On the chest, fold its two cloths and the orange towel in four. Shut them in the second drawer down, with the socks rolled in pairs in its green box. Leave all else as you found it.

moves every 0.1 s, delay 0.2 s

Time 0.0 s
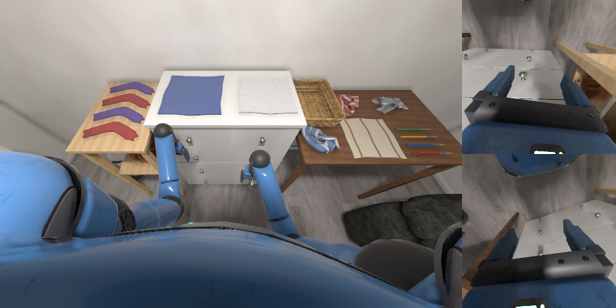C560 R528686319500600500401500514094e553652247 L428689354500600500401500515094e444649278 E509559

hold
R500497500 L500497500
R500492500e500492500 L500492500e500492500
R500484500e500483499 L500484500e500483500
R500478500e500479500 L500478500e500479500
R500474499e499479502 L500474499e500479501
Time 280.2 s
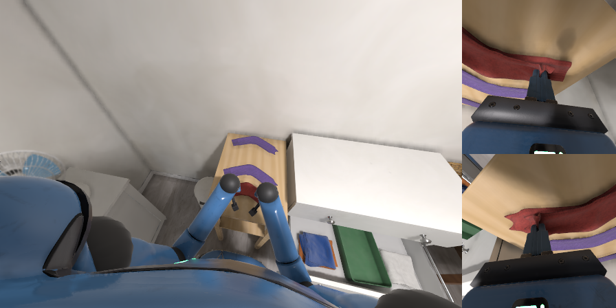C552 R544685325519594528417500555003e555655236 L498685337497594534400500491003e453655258 E511552

hold
L500500499
R501500499500500500515 L498500499500499501515
R504500497 L495500499
R506499495500500500529 L493499499500500500529
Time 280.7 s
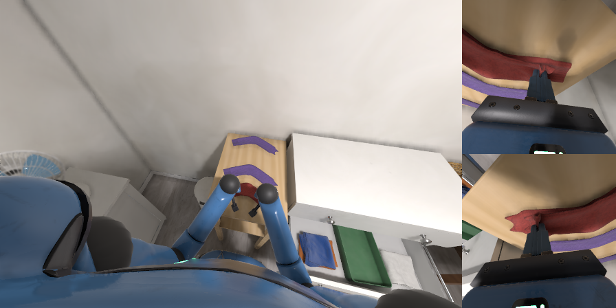C552 R544685324519594528417500555003e556655235 L498685337497594534400500491003e453655257 E511552

R506498495 L492498499
R506498495500500500519 L492498498500500500540
R506497495 L493497498500500500530
R504496496 L495495498
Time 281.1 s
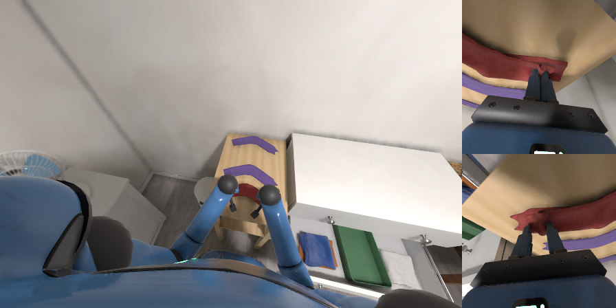C552 R546685323519594528417500555032e556655233 L495685337497594534400500490014e452655256 E511552

R501494497 L498494498
R498490497 L500491497
R497486496 L500486495
R498486501501499499500 L501485500501500500500
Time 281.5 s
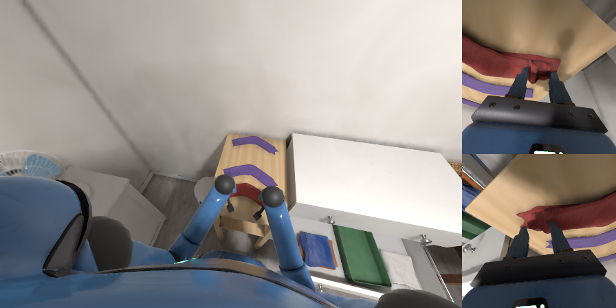C552 R548683321519594528417500555044e557655232 L493683336497594534400500490044e451655255 E511552

R501487512502499498500 L504487511503501500500
R503487523503499498500 L507487523505501501500
R505485534505498497500 L509485533506501501500
R507484540506498496500 L510484539507501501500
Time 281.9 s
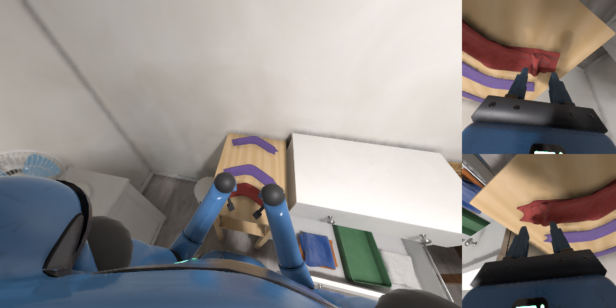C552 R547677323520593530416500555044e556655235 L494677337497593536400500491044e453655257 E511552

R507486542507498496500 L510485541508501501500
R507489542507498496500 L509489541508501500500
R507494541506498496500 L509494540507502500500
R507498541505498497500 L510498540506502500500
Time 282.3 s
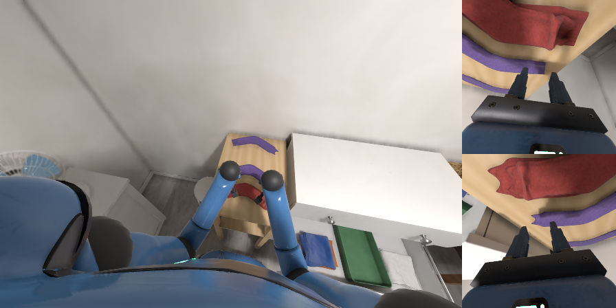C552 R550671339524589539415500552044e553654247 L498671353496589545400499492044e460653267 E511552

R507499542505498498500 L510500542505501500500
R508500543505498498500 L509501543505501500500
R509502543504498498500 L509502543505502500500
R508502543504498498500 L509502542505502500500
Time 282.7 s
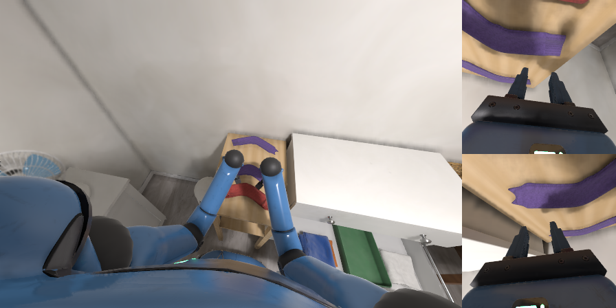C552 R553669358526585546413500550044e551651259 L502669372497585553400500494044e466650278 E511552

R508502542504499498500 L509502541505502500500
R508503541504499498500 L508503541505502500500
R508504541505498498500 L508504541504501500500
R508507539504498498500 L509506539503501500500
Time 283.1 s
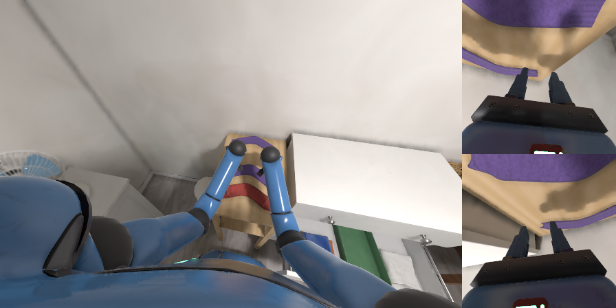C552 R557670379528581552412500548044e551645275 L507670393498580560400499497044e471644292 E511552

R507510538 L508510537
R506515536501500500500 L508515536
R506521535 L508521535501500499500
R505522530 L506522530
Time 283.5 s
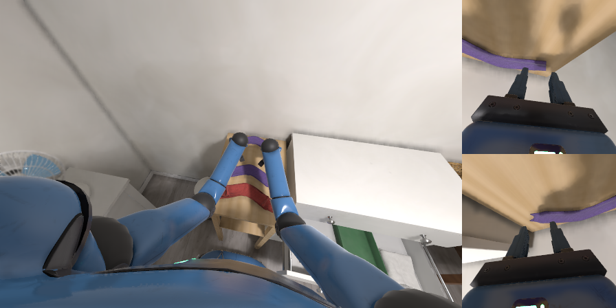C552 R560673395529578555411501546044e551639284 L510673408498578562400499498044e475638301 E511552

R504518522 L504518522
R502512513 L503511512
L502505503
L500501499
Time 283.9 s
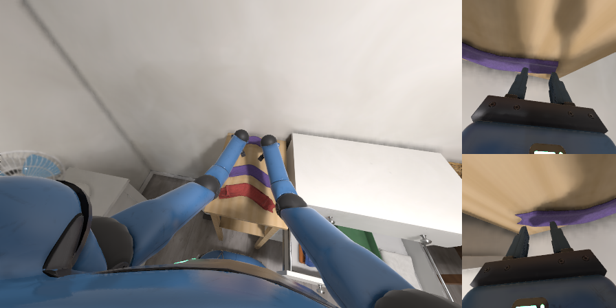C552 R563683409529578555411500546044e552627297 L513682422498578563400499498044e480625314 E511552

hold
R500500500
hold
hold
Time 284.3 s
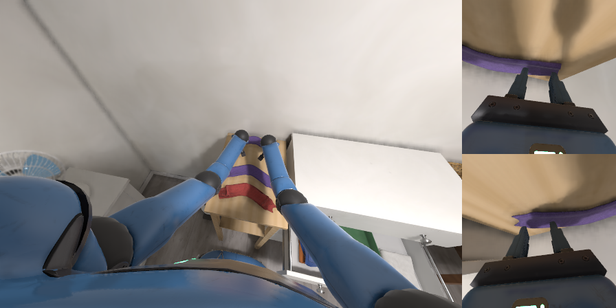C552 R563683410529578556411500546044e552627298 L513683423499578563400500498044e480625315 E511552

hold
R500500500 L500500500
R502502504 L500502505
R504504508 L500503509
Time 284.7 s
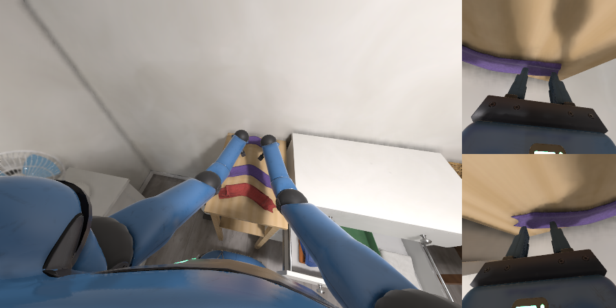C552 R563683410529578556411500546044e552627298 L513683423499578563400500498044e480625314 E511552

R503504506 L500504507
R501503502 L500504503
R500502500 L500503500
R500502499 L500502499
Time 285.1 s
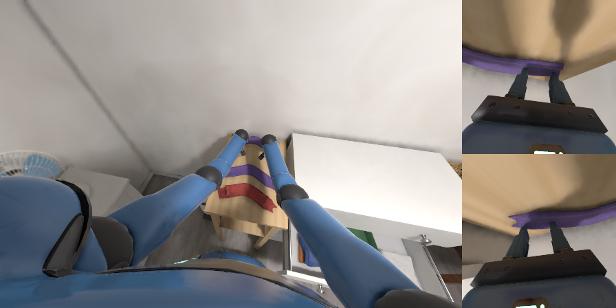C552 R564685412529578556411500546044e552624301 L513685426499578563400500498044e481621318 E511552

R500502499 L500502499
R500503500 L500503500
R500503500 L500504500
R500503500500500500493 L500504499500500500493
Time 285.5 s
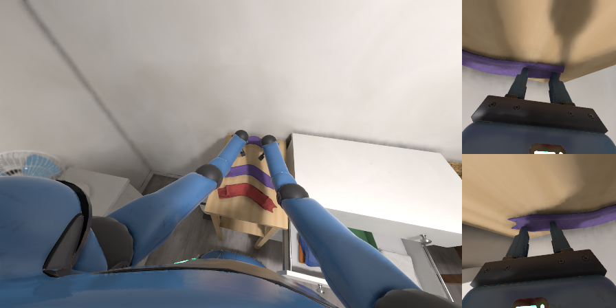C552 R564686412529578556411500546044e552623302 L513686426499578563400500498044e481620319 E511552

R500504500 L500505499
R500504500
L500505499499500501504
R501505500
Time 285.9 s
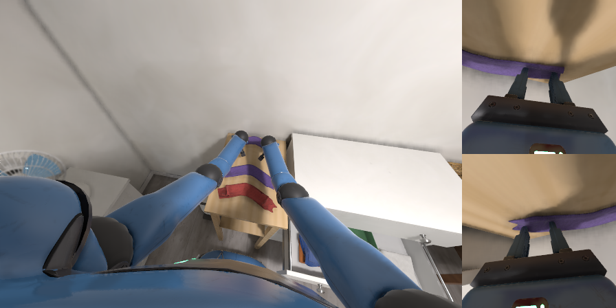C552 R564687413529577556411500546037e552623302 L513686427499577564400500498044e481620320 E511552

hold
R500505500499500500496 L500506500499500500496
hold
R499504501499500500494 L501506499499500500490
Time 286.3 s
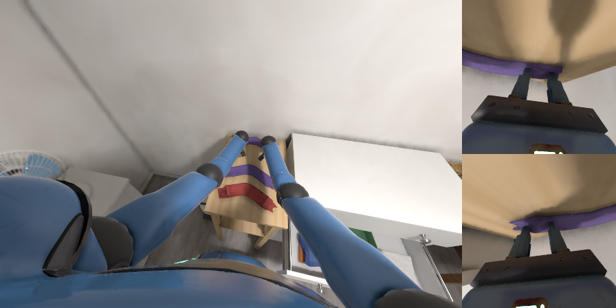C552 R564687413529577556411500546037e552623303 L513686427498577564400499498037e482619320 E511552

R498505501 L502506499499500500490
R498505501499500500495 L503506499499500500490
R498504501 L503506499499500500490
R498504501499500501495 L502506500499500501490
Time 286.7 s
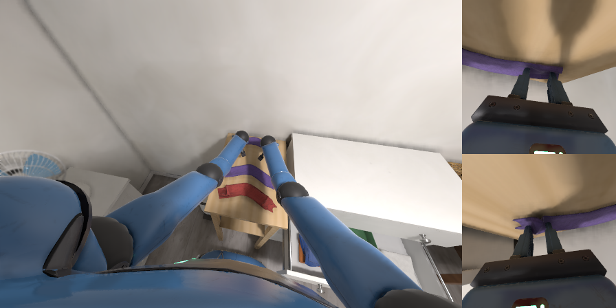C552 R564687413529577556411500546027e552622303 L514686427499577564400500498032e482619320 E511552

R497505502 L502506500499500501490
R498505502499500500495 L502506499498500500490
R498505501 L502506499
R498505501499500500494 L502506500499500500491
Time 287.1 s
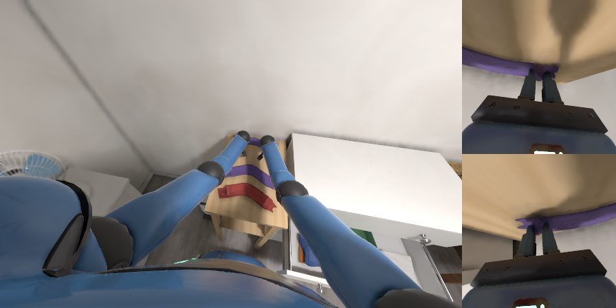C552 R563687414529577556411500546017e551621304 L515686427498577564400499498018e483617321 E511552

R497504501499500500494 L502506499499501500491
R498504501 L502506499499500500493
hold
hold
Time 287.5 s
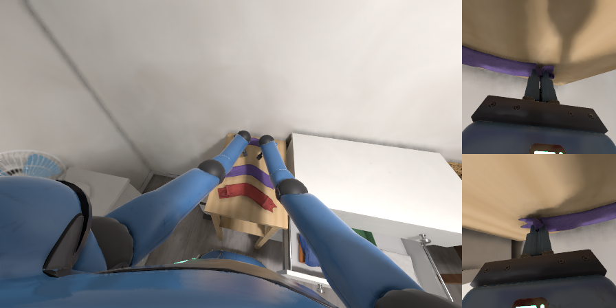C552 R562687414530577556411500546004e551620305 L516686427499577564400500499008e484616321 E511552

L499505499499500500495
R499505500
hold
hold
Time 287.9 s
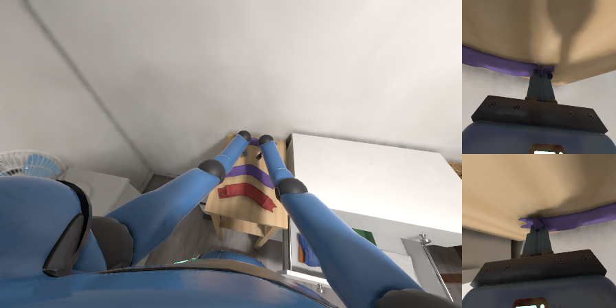C552 R562687414530577556411501546004e551620305 L516686427499577564400500498003e484616321 E511552

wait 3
R499499499 L499500499
R499493497 L499494497
R499484495500499501500 L498485494499501501500
R498478491 L498478491
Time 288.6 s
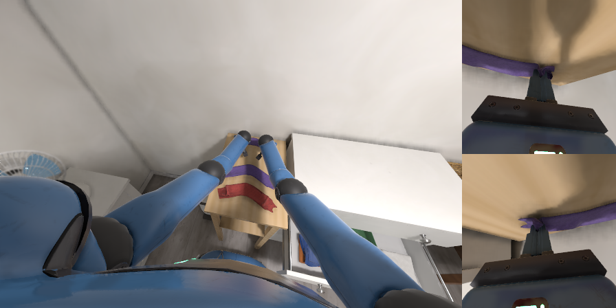C552 R561686414530578556411501546004e550620304 L516686426499577564400500498003e483617320 E511552

R498477487 L497477488499500500500
R497478485 L497479486
R497480484 L497481484
R496482483 L496482483
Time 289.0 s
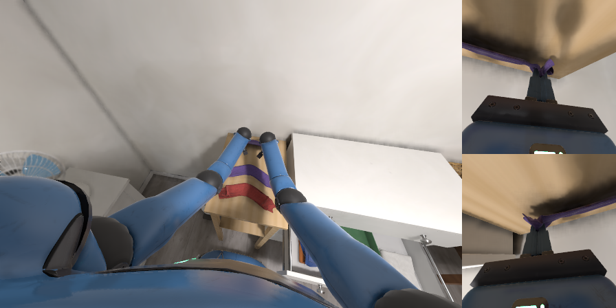C552 R561678410528578556411500545004e551628297 L515678422499578562400499499003e481625314 E511552

R496485481 L496484481
R496487479 L496486478
R496491477 L495491477
R496494477 L495495478
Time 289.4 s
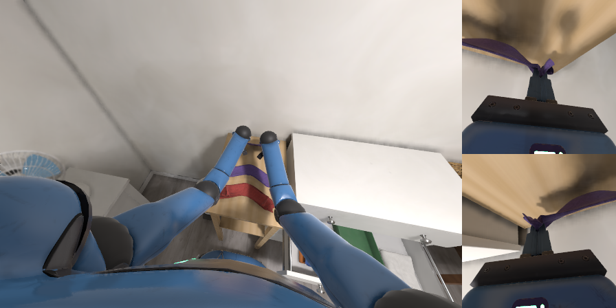C552 R559670402528578556411500545004e550634290 L514670414499578562400500499003e478632307 E511552

R496497477 L495497477500500500500
R495498476 L495498476
R495498475 L495498476
R495499475 L495498475
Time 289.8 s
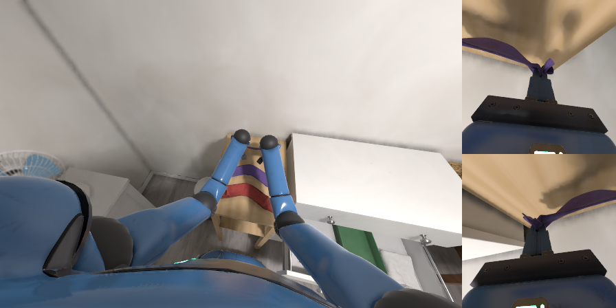C552 R557667392528578556411500545004e550640282 L512667404499578562400500499003e475639299 E511552

R495500476 L495499475
R495501476 L495501476
R495504476 L494505477
R496508477 L495508477
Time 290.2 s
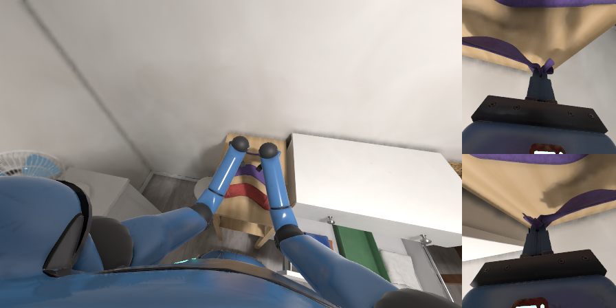C552 R555666381528578556411500545004e550645273 L510666393499578562400500499003e472645290 E511552

R496512478 L496512478
R496515480 L496514480
R496517483 L496517483
R497519485 L496519485
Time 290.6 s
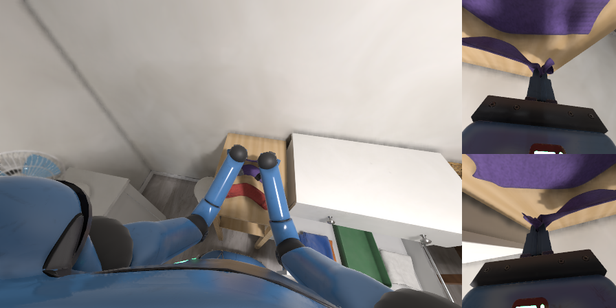C552 R553670370528578556411500545004e551650263 L507670383499578562400499499003e468649282 E511552

R497519485 L497519485
R496518484 L497518483
R496517482 L496517482
R497516482 L496516482
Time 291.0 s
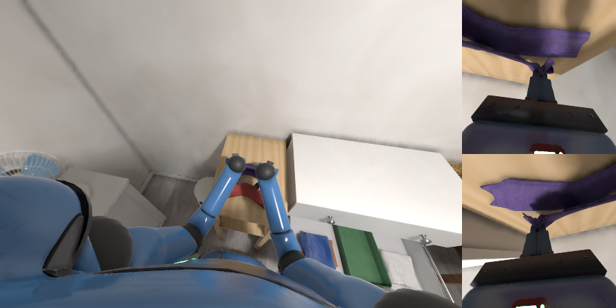C552 R551678363528578556411500546004e551652255 L506678375499578562400499499003e464652274 E511552

R497513485 L497512485
R498509489 L497508489
R499504494 L498504495
hold
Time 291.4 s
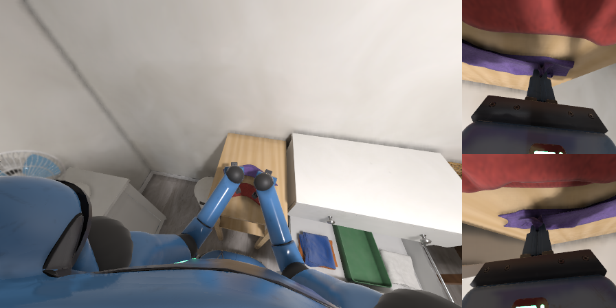C552 R550685356528578556411500546004e553654247 L504685368499578562400499499003e460654267 E511552

R500501500 L500501500
hold
R500500500
hold
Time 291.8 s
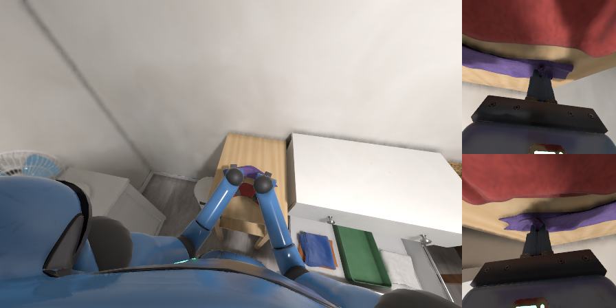C552 R550686354528578556411500546004e553654245 L504686366499578562400500499003e459654266 E511552

hold
L501501501
hold
hold
hold
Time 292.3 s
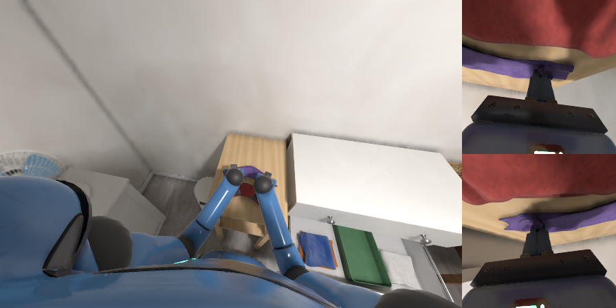C552 R550686354528578556411500546004e553654245 L504686367499578562400499499003e459654266 E511552

R502500499500500500507 L498500500500500500510
R503500499500500500515 L496500500500500500516
R504500498 L495500500
R504500498500500500514 L495500500500500500524
R504500498 L496500500
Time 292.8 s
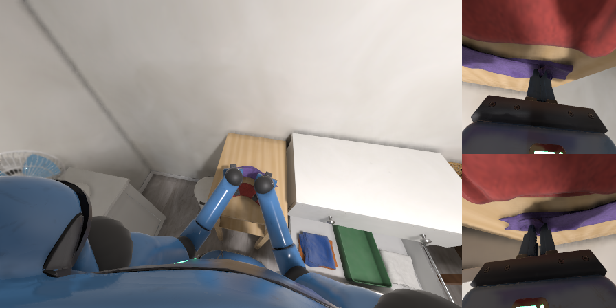C552 R551686354528578556411500546019e553654245 L503686367499578562400499499012e458654265 E511552

R504500498500500500508 L496500500500500500508
R504500498 L496500500
R504500498500500500508 L496500500500500500508
R504500498 L495500500
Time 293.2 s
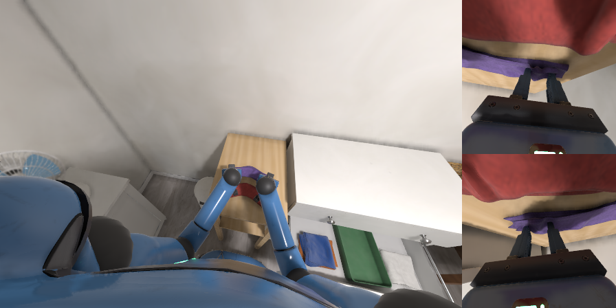C552 R552686353528578556411500546034e554654244 L501686367499578562400499499034e458654265 E511552

R503500498 L496500500
R502500499
R501498500500501500497 L499499500
R500492499500500500509 L499492499
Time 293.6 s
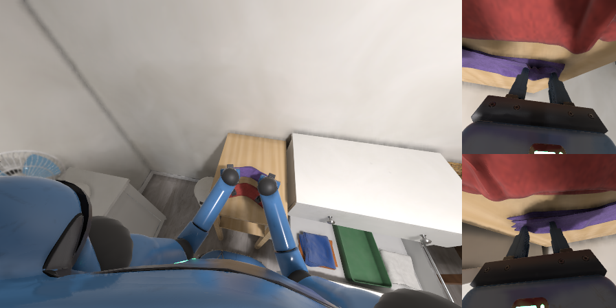C552 R554686352528578556411500545042e554654242 L499686367499578562400500499042e457654264 E511552

R499484498500500500510 L500484497
R499478496500499500503 L503477494498502500500
R498474495500498500500 L506475491495504500503
R499467494500497500491 L510477485492507500500
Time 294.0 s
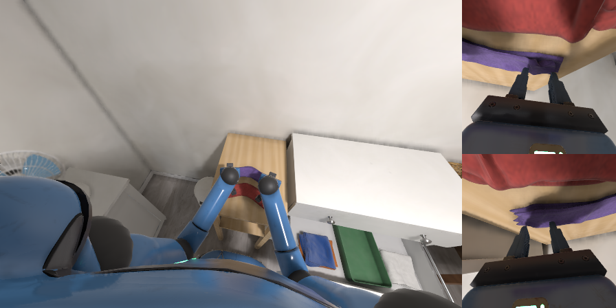C552 R553681351528578556411499546049e554654242 L499681365499579562400499500042e457654264 E511552

R500460493500496500500 L514480480490510501500
R506461493499495500500 L516487476491512502500
R515465493499494500500 L517494473492513502500
R527470489499494500500 L518498471492514502500
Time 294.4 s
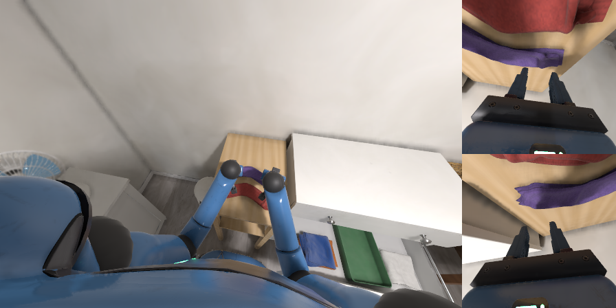C552 R554664348524578558408499540043e554654244 L505671357507586550401499515045e460653267 E511552

R536476486499494500500 L520499471492515502500
R539485486499494500500 L523500471492514502500
R539493486499496500500 L527500472492514503500
R539497487499497500500 L532503472493513504500
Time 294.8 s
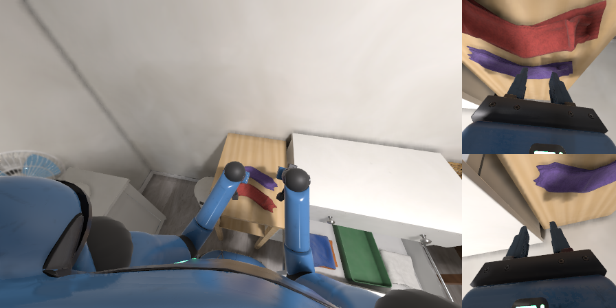C552 R566653343519579559405499531043e556654245 L513670345513591539406499534045e461653267 E511552

R540498489499497500500 L537506471494512504500
R542499490499497500500 L540507471494512505500
R543499490499497500500 L541509472495511505500
R545499491498497500500 L539514474495510505500
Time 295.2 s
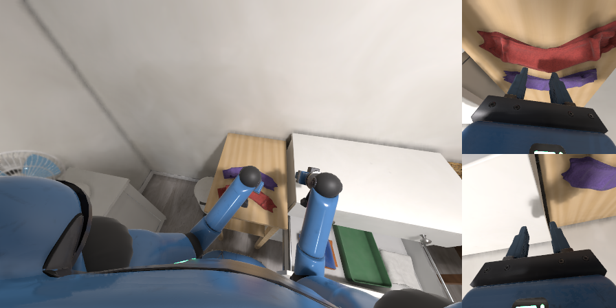C552 R584652338515580558403499526043e559654243 L528672333514595527414498552045e466652268 E511552

R545499491 L535518477495508505500
R537500493499498500500 L527518483496506504500
R526500495 L518515489497504502500
R513499497 L508508494
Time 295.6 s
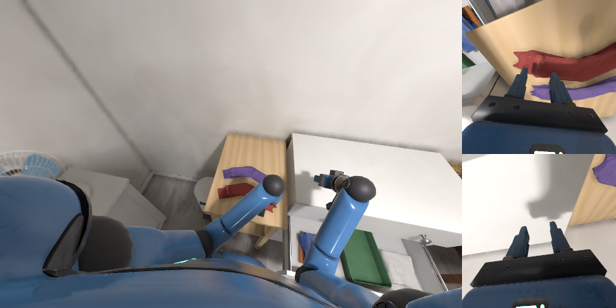C552 R603652334512581558402499522043e563654246 L544679322508598518423495563045e475650270 E511552

R503499499500500499500
L499500500500500500500
hold
hold
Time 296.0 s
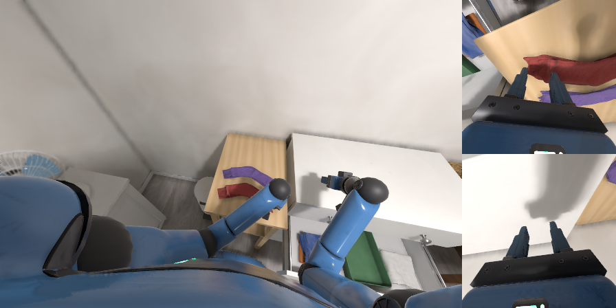C552 R609652333512581557402500520043e566653247 L548682320508598516424495565045e478649271 E511552

hold
hold
L499503500500500500503
L499509501
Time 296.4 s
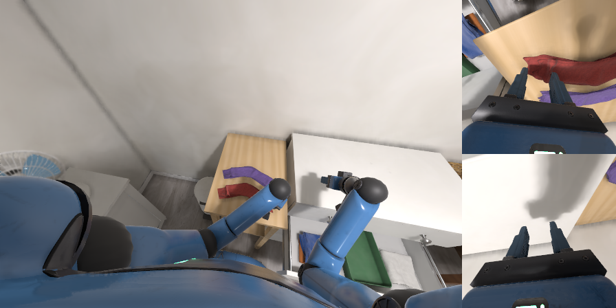C552 R609652333512581557402500520043e566653247 L548682320507598516424495565045e478649271 E511552

L499511501
L499507500
L500503500
L500502500
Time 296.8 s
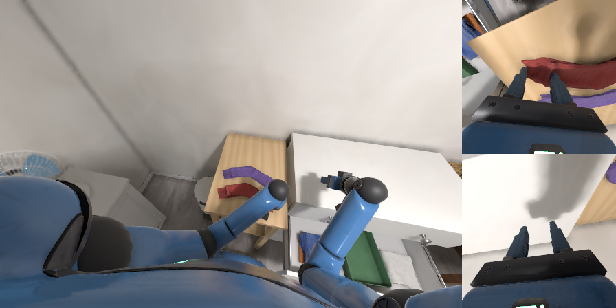C552 R609652333512581557402500520043e566653247 L548686320507598516424495565048e478649270 E511552

L500503500
L500503500
L500502500500501500495
L500503500
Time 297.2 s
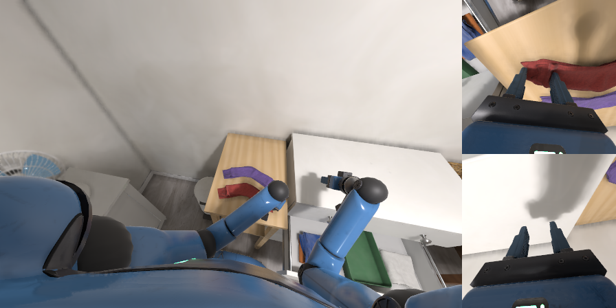C552 R609652333512581557402500520043e566653247 L547687320507598516424495565048e477649270 E511552

L500503500
L500503499
L499504500500500500493
L498503501
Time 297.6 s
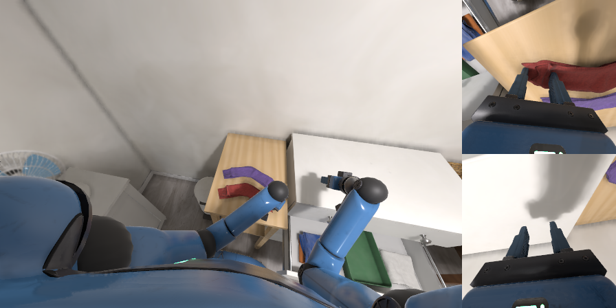C552 R609652333512581557402500520043e566653247 L548688320508598516425495566043e477650270 E511552

L497503502501499501495
L497503502
L497503502501500501495
L496503502501500502500
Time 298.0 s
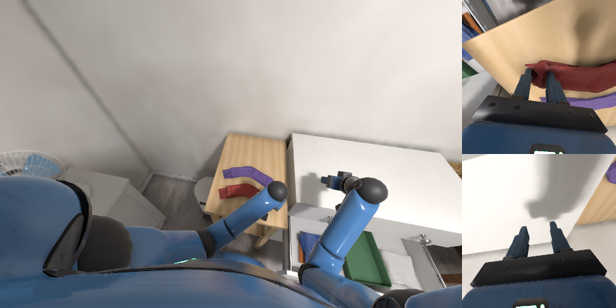C552 R609652333512581557402500520043e566653247 L547688321507598517425494565032e477650270 E511552

L497503502501500502495
L497503502
L497502502500500501494
L497502503501499501500
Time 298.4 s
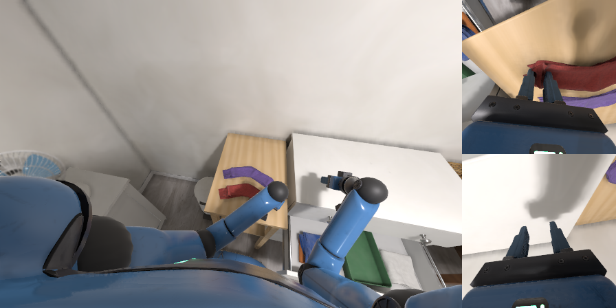C552 R609652333512581557402500520043e566653247 L546688321506598519425492565022e477650270 E511552

L497503502501500501492
L497503502501500501492
hold
hold
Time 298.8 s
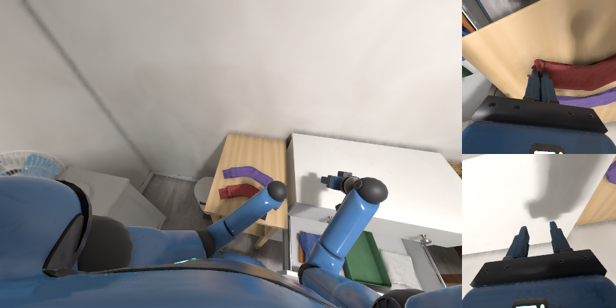C552 R609652333512581557402500520043e566653247 L545688322504598520424490565007e477650270 E511552

hold
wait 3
L499499501498501498500
L498497501495501495500
L497495502493502492500
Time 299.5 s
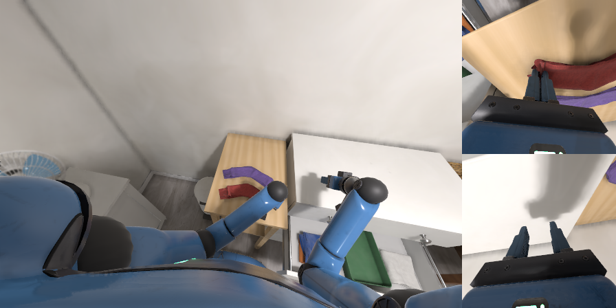C552 R609652333512581557402500520043e566653247 L545688322505598520425490565007e476650270 E511552

L497492502491502490500
L497492501489502490500
L497492501489503490495
L497493502489503490500
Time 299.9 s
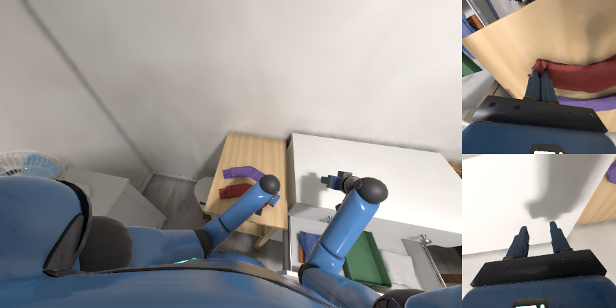C552 R609652333512581557402500520043e566653247 L544685323517598507426508567007e473650272 E511552

L497494503489502490500
L497495503489502490500
L497496503489502490500
L497497503489502490500
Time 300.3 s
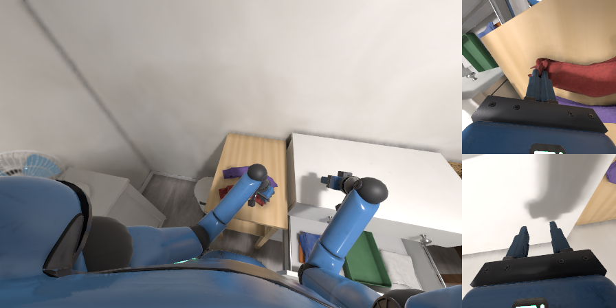C552 R609652333512581557402500520043e566653247 L543682324531595492431528567005e471650274 E511552

L496498503489502490500
L496498503489502490500
L496499504488501490500
L496499504488501490500
